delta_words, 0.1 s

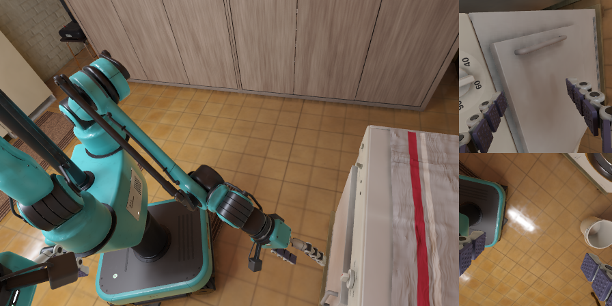R -281 397 49, 0 100 0, 13 0 -99, 116. L 86 733 220, 61 76 -22, -72 65 26, 79. Camera 1500, -12 77 63, 99 15 0

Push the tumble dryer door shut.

R right 0 tipaway 0 L left 28 up 30 away 10 tipaway 0 open 11
